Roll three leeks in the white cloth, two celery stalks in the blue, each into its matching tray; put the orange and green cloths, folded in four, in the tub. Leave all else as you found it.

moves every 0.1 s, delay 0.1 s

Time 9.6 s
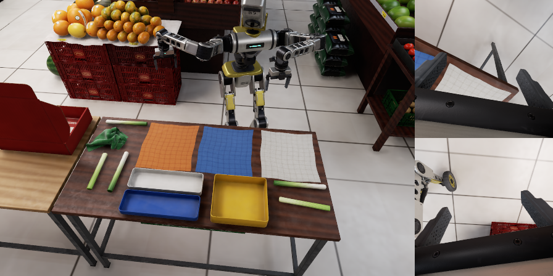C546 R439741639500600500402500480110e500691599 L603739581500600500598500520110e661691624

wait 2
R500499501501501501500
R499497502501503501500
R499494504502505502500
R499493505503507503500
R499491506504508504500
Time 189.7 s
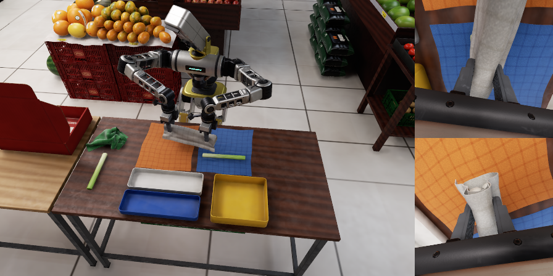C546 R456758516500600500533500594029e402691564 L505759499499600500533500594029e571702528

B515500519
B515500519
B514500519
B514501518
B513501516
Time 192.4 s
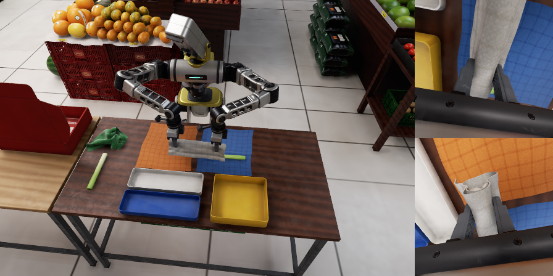C546 R462759490501600499515501599029e403692532 L513759482500600499515501599029e574702519

R474502490499498501500 L475502493499499500500
R474503490 L475503493499498500500
R475503490499499500500 L475503492
R475503489499499500500 L476503491499499500500
R476504488498499501500 L476505490498499501500
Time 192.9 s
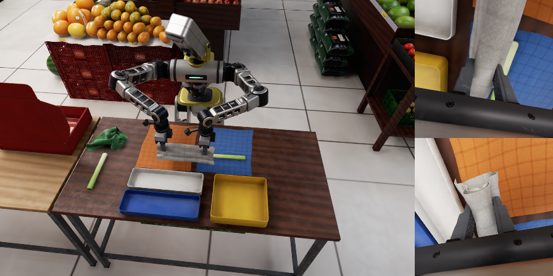C546 R449760485500600497513503599029e396694534 L500760478500600498513502599029e563703515

R477506488498499501500 L477507490498499501500
R477509488498499500500 L478509491498499500500
R478512489498499500500e493505503 L478510490498499500500
R481513487498499500500 L481513488498499500500
R485513484498499501500 L486514485498499500500
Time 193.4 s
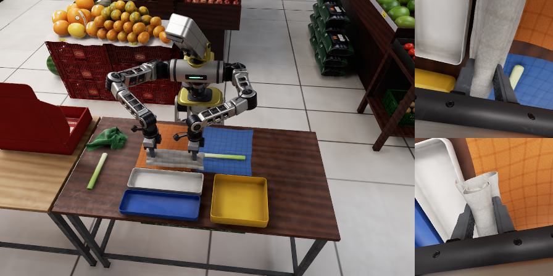C546 R436765478500600495511505599029e392697536 L488765473499600494511506599029e550705512

R490513480498499501500 L491513481498499501500
R495511476498500500500 L496510477498500501500
R498507474497500500500 L498507473497500500500
R498504473496500501500 L498504473497500500500
R497503476496500501500 L498503476497500500500
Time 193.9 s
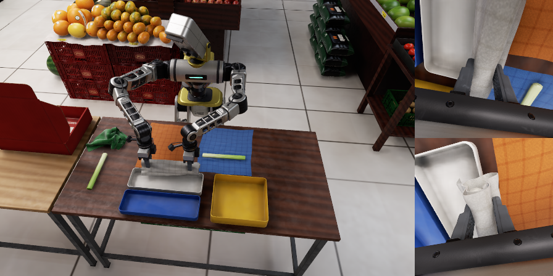C546 R431771465499600490510510599029e397703531 L483772460499600490510510599029e537712512

R498505480497500500500 L499504480497500500500
R499507487497500500500 L499507487497500500500
R499508494 L500508493
R499505498 L500505498499500500500
hold
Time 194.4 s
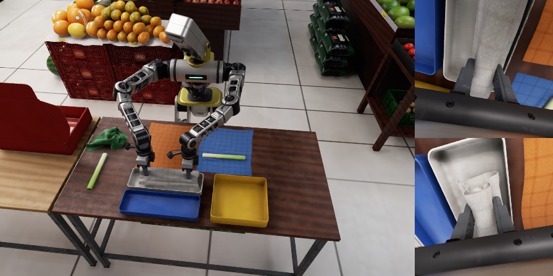C546 R431775457499599486510514599029e400706529 L482775453498599486510514599029e532714513

hold
hold
hold
R500499500
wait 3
R499501498499500500500 L499501498499500500500
R498502496 L498502496
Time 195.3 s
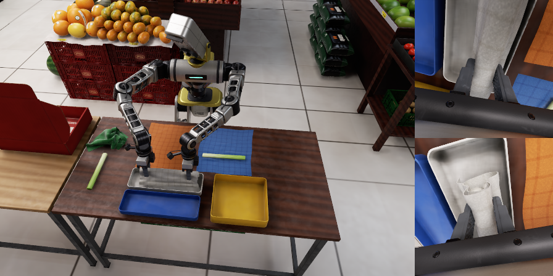C546 R431775457499599486510514599029e401707529 L482775452498599486510514598029e532715513

R497504494499500501500 L498504494499500500500
R497505493498500501500 L498505493498499500500
R497505492 L497506492
R497505492498500500500 L498505492498500500500
R498506493 L498505493
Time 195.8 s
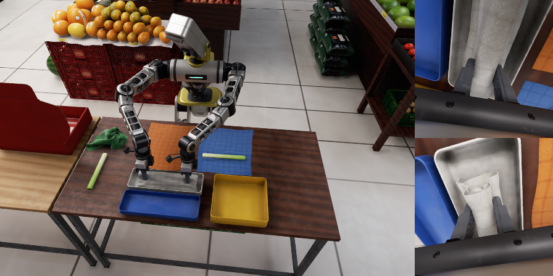C546 R429778453499599483509517598029e403709527 L480778448498598483509517598029e526717514

R499505494 L499504494
R499504496499500500500 L499503496499500500500
R499503497 L499503497
hold
hold
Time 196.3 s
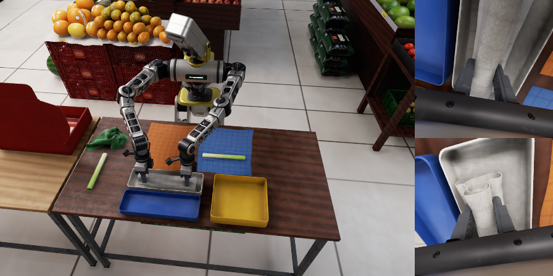C546 R429780451499598482509518598029e404711527 L480780446498598482509518598029e521719516

L500501499
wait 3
R500502499500500500510 L500501499500500500510
L500500499
R500501500500500500515 L499499499500500500510
hold
R500499500
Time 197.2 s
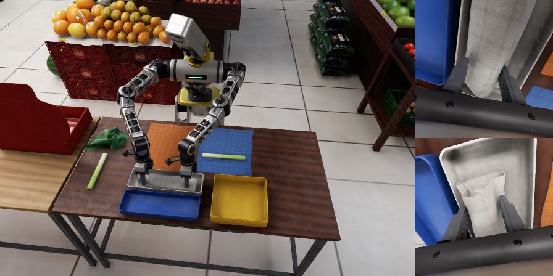C546 R429780451499598482509518598046e404711527 L480780446498598482509518598046e520719516

R500499500 L501499500
L501499500
hold
hold
hold
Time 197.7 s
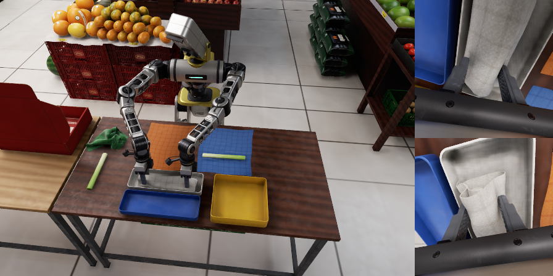C546 R429780451499598482509518598046e404711527 L480779446498598482509518598046e521719516

R500488502500500500503 L500489502
R500476505500500500504 L500477505500500500504
R500469507500498501500 L501469508
R499471508501494501500 L502469509
R494479508502489501500 L506475509502500500500
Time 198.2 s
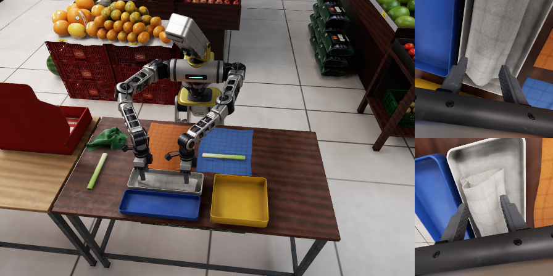C546 R429771452498598481508519598050e402706528 L480771448498598481509519598050e526714514

R488488507502486502500 L510482509503500500500
R483493507502484502500 L514487508503500500500
R478493507502484502500 L519489508
R474494507502484502500e488496508 L522490508502500500500
R472495507503484502500 L524492508503500500500
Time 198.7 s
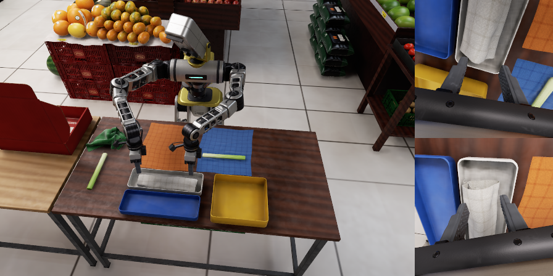C546 R421763457500599484482515597050e396703532 L487761452498599485509515598050e538707513

R470496507503484502500 L525493507503500500500
R469497507502484503500 L525494507503500499500
R470498507502484503500 L525495507503500499500
R472499506502484502500 L525496507503500500500
R475500506502484502500 L525497508
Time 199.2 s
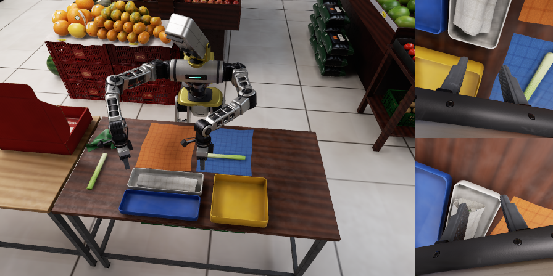C546 R403761461499599489449509586050e388703538 L502757457499599490509510599050e555704513

R476501506501484502500 L523497509502500500500e523494505
R477502506501484501500 L523497509502500499500
R477502506501484501500 L523498508502500499500
R477503505501484501500 L524499508502500500500
R478504505501484502500 L524498509502500500500
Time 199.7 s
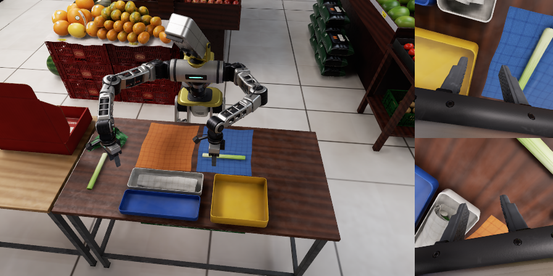C546 R392762464500600491428506569050e384704540 L513756461499600493510507599050e565702516

R478506505501484502500 L524498509502500500500
R477506505501484501500 L525498509502500500500
R477507505501484501500 L526499509502500500500
R478508505501483501500 L526499509502500499500
R478509505501483501500 L526499509502500499500
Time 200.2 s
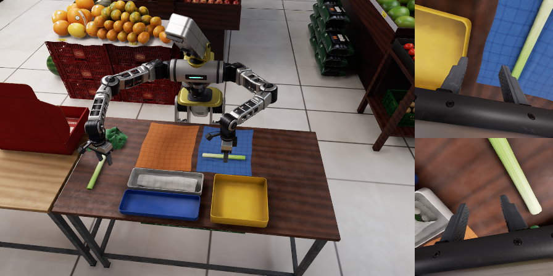C546 R379765466500600493410503543050e382707542 L527755466499600496510504599050e578702520

R479509504501485502500 L526499509502500500500
R486507502501489502500e499515501 L521499508
R492504501500494501500e498517500 L516499505501500500500
R495502502500498500500e498510501 L513500504e508498506
L508500503e504496503
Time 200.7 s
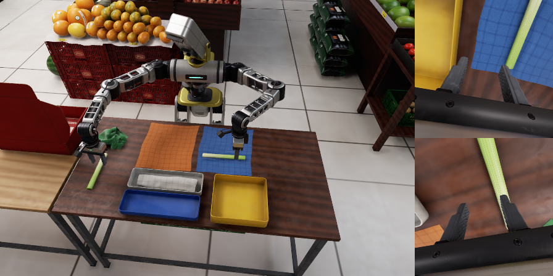C546 R370769468500600494402501521050e381714543 L540754471499600499510501600050e588702527

Le501499500
hold
hold
R496505502501502500500
R491510505501504500500
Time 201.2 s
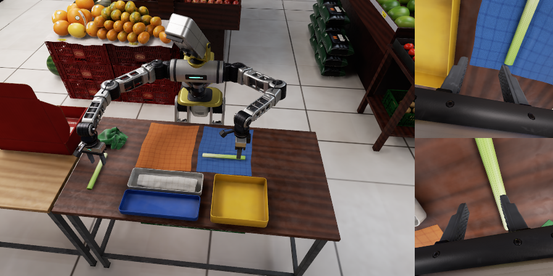C546 R370769469500600494402501521050e381714543 L541754471500600499510501600050e588702527

R488515506502505500500
R488519507502506500500
R492523504502505500500
R495524503502504500500
R499522501
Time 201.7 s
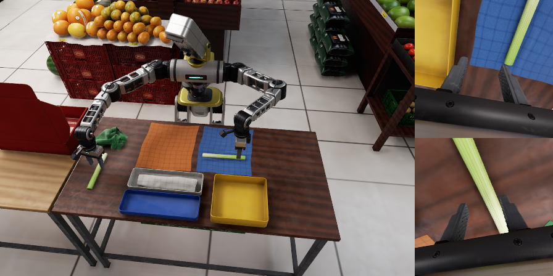C546 R364779471499600498405500530050e381719542 L541754471500600499510501600050e588702527

R500520500500501500500
R500516500
R500511500
R500505500
hold
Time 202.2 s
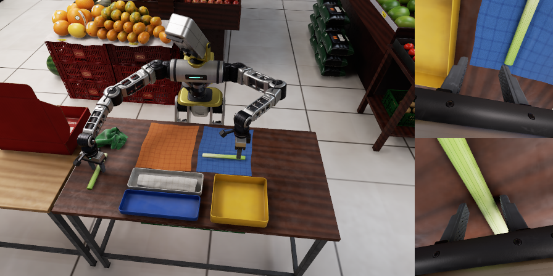C546 R364788472500600499405500532050e382722541 L541754471500600499510501600050e588702527

R500500500
hold
R500500500500500500460
R500500500500500500460
R500500500500500500464
hold
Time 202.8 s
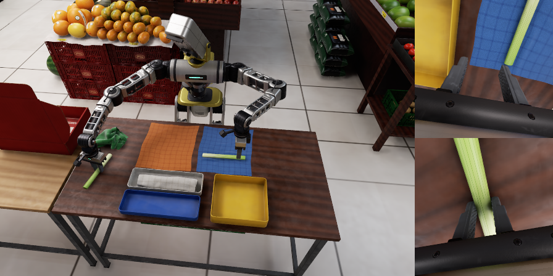C546 R364788472500600499405500532025e382722541 L541754471500600499510501600050e588702527

hold
hold
R500487500500501500500 L501500500
R501473501 L503500499
R503461503500502499500 L505499499
R506456504500504499500 L507499499
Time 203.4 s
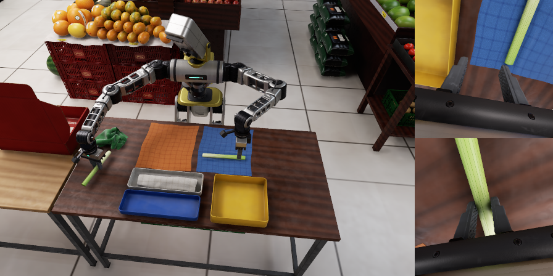C546 R364778472500600498406500533023e380718543 L542754471499600499510501600050e589702527

R510462506500509500500 L508500499
R515472509500513500500 L510500498
R523480511501516499500 L511500497
R531483511501517499500 L512500497
R538486512501517499500 L513500496
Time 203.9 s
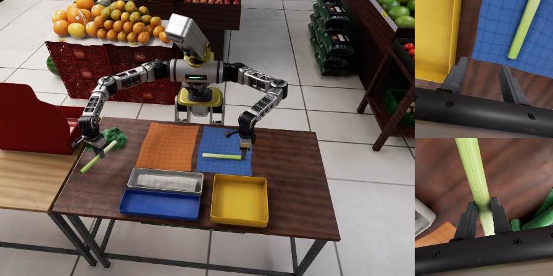C546 R373763476500600499415501553023e376712549 L547754470499600499510501600050e590703528

R543488513501517499500 L513500496
R545489513500516500500 L512500496
R547491512500516500500 L511500495
R548493511501516499500 L510500495
R548495511501516499500 L508500495
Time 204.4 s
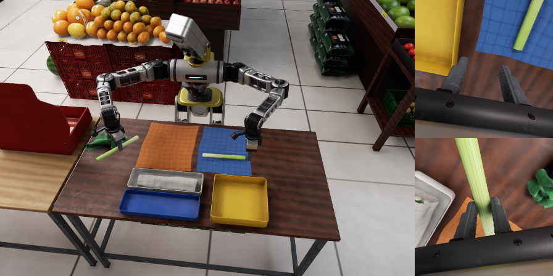C546 R397757483499600499436500576023e373710552 L554754467499600499510501600050e592703529

R547497510501517499500 L507500495500501500500
R546499508500517499500 L505500494500502500497
R547500507500517499500 L503500493500503499500
R547500507501517499500e515493484 L503500493501504499500
R547500507501517500500e517492483 L503500492501504500500
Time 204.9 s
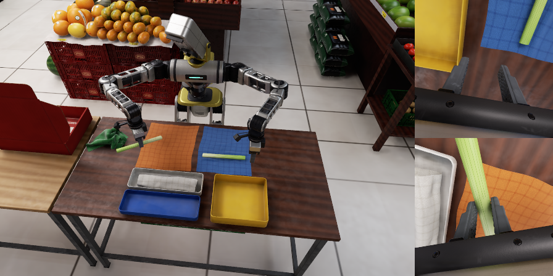C546 R423756488500600500463500593023e378709546 L557754464500600499513501599047e591703528

R548500506500517500500 L503500491500504500500
R549502505500517500500 L502500490500505500500
R549502505500517500500 L502500489500505500496
R549503504500517499500 L502500488500504500500
R548504504500517499500 L501500488500504500496
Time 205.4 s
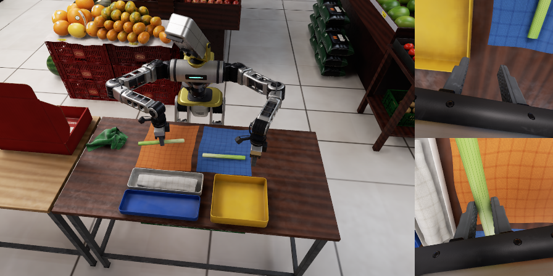C546 R453757492500600500497500600023e394706533 L558754458500600500522500597043e586704525

R548504503500516500500 L500500488500504500500
R548505502500515500500 L500500487500504499500
R544506502500514500500 L501500488500504499500
R537505501499512500500 L500501490500503500500
R529504500499510499500 L499500492499502500500
